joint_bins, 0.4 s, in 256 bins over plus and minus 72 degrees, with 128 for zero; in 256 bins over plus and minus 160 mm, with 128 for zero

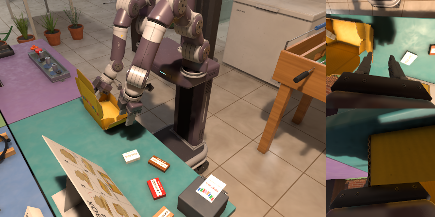R joints -22 0 87 75 -142 28 159, 474 -92 24, 69 -4 -72, 0 100 -6, 14. L joints 16 31 7 106 30 39 -44, 460 230 127, 10 -30 -95, 9 95 -29, 47. Torso joints 635. Base. Camera 822 918 765, -49 -62 -61, -79 61 2

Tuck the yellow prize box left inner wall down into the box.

128 128 128 128 128 128 128 30 129 129 128 127 129 128 131 128 128 128 128 128
